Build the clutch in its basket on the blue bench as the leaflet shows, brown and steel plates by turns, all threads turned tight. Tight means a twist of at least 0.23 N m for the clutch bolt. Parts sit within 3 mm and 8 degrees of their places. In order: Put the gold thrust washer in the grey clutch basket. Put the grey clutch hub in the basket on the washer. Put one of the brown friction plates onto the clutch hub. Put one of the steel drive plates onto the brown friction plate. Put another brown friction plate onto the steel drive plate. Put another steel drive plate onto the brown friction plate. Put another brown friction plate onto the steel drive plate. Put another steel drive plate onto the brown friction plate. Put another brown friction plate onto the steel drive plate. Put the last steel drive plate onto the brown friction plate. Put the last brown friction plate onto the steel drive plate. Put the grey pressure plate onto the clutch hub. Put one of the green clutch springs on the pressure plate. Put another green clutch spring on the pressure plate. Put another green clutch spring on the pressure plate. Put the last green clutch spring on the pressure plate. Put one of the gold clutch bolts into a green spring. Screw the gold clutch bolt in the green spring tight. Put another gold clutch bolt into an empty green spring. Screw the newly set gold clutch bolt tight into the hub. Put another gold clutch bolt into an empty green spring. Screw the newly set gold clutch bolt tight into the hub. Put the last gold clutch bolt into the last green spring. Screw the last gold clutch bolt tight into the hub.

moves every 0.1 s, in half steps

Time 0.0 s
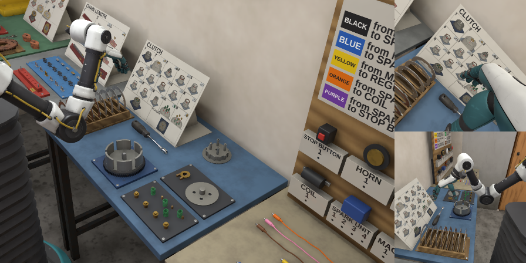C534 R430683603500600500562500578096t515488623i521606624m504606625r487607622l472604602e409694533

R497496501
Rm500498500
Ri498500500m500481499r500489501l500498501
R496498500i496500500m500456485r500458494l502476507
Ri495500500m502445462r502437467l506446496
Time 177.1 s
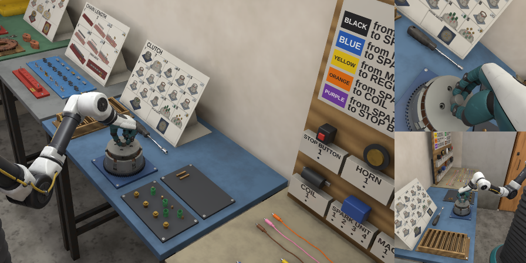C534 R451720549500600502577499564012t515533624i524560625m506559624r490542556l478542551e399704467

R498498499502502501500
R498496499
hold
R497498501
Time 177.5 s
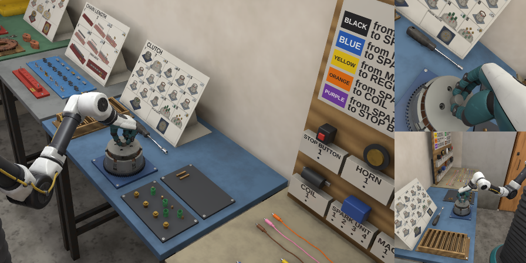C534 R451719549500600502578499563012t515533624i524560625m506559624r490542556l478542551e399704467

hold
R496498500
hold
R495498497
hold
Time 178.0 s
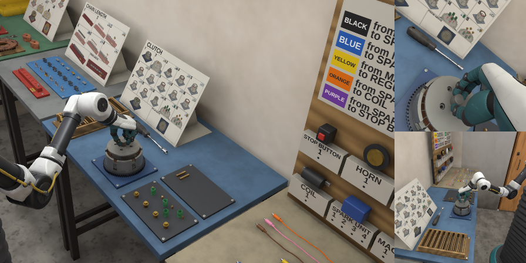C534 R451720549500600502578499563012t515533624i524560625m506560625r490542556l478542551e399704467

R498498496
R499498497
hold
R500496500
hold
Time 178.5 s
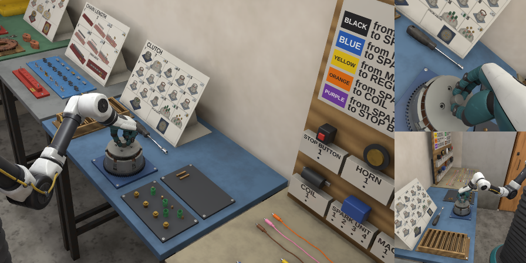C534 R451720549500600502578499563012t515533624i524560625m506560625r490542556l478542551e399704467

R499494502
hold
R496494500
R497496498
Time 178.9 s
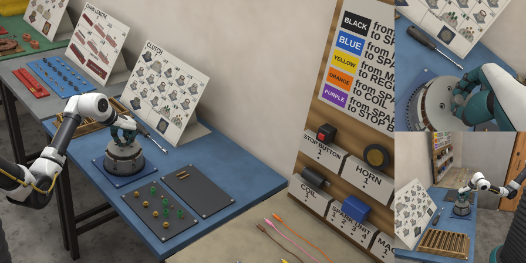C534 R451720549500600502578499563012t515533624i524560625m506560625r490542556l478542551e399704467

R497498498t500514495i499491497r500501499
hold
hold
hold
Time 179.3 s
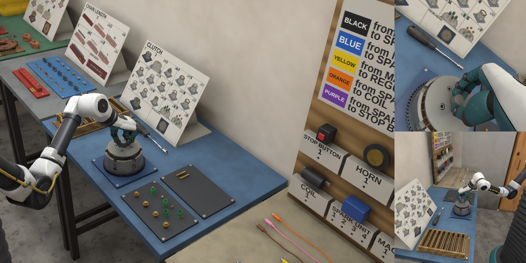C534 R451720549500600502578499563012t514533624i524560625m506560625r490543556l478542551e399704467

R497506498
R497518498
R497522498
R498520499t501511497i498494498m500495498
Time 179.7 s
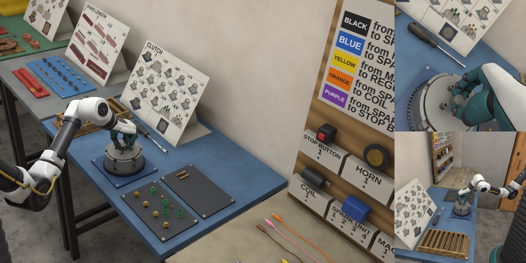C534 R451724549500600503578498563012t514533624i524559625m506559624r490543556l478542551e398705466

R498512499t500504499i499498499m500498499
R497508498500500500500t500499500i501502500m500502500
R498504499t500498499i501504500m500504500
Rt500497500i501506501m500506501
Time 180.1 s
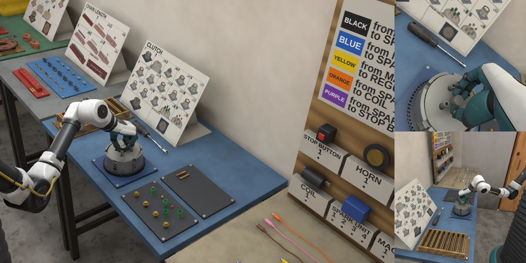C534 R451725549500600504578497563016t514530624i524559624m506561624r490543556l478542551e398705465

Ri501506501
Ri501506501
Ri501506501m499504501
Ri501507501
Ri502508502m499504501
R500498500
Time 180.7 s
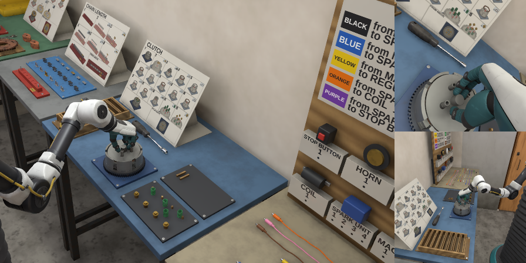C534 R450725549500600504578498563020t514528624i523561624m506564624r490543556l478542551e398706465

R500488500i502509502m499504501
R503474499t500499500i502511501m499505501r500499502l500499501
R515462488t501498500i502511501m499506501r500498504l500498504
R528462468i501510501r500498507l501498506
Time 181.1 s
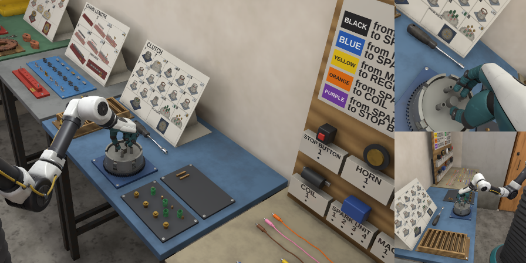C534 R451721548500600503577498563028t514527624i525571626m505568625r490542558l478541552e400705465

R544474442498500499500i499499500m500503500l500500504
R553488427i499495500m501499500l500500502
R558502423497500501500m501497500r500500502l500500502
R556512427i499497500r500500502
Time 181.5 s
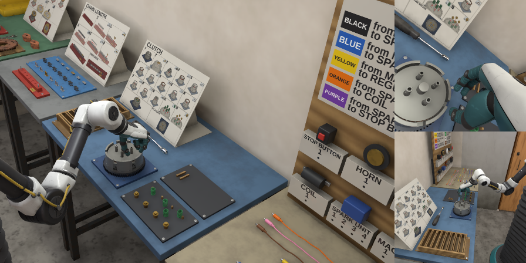C534 R463719535500600502577499563029t515526624i524570626m506570625r490541563l478540557e414705452

R554526430498500499500r500500502
R550536432498498499500r500500502l501500501
R548542436
R545540441498500499500l500500501
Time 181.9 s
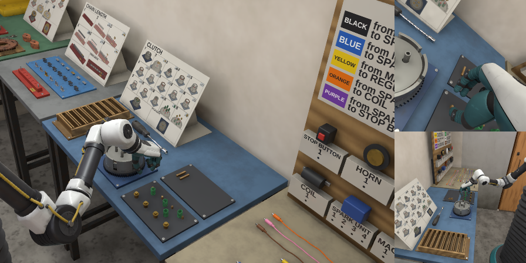C534 R474727520500600501577499564028t515526624i523568626m506568625r490540566l479540558e427700431

R533530455
R521518471l500499501
R509508486
R502502497
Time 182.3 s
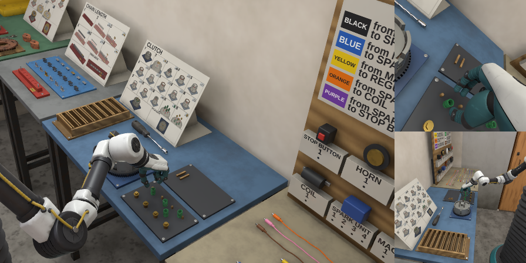C534 R480732513501600500577499564028t515526624i523568626m506568625r490540566l478539560e432696422

hold
hold
hold
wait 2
R499498502
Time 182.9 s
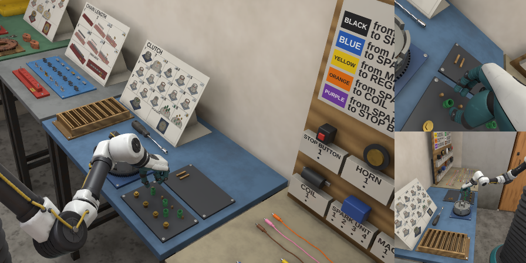C534 R480732513501600500577499564028t515526624i523568626m506568625r490540566l479539560e432696422

hold
hold
hold
R498506499499500502500
R498518499
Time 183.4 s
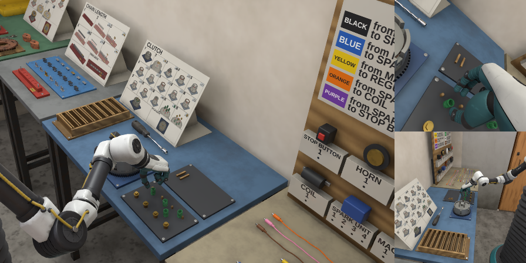C534 R480734513500600500577500564028t515526624i523568626m506568625r490540566l479539560e432696423

R497528501
R497530501t500503501i500496500m500496500
R497524501t500503499i500497499m500498499
R498516499t500503500i500497500m500497500
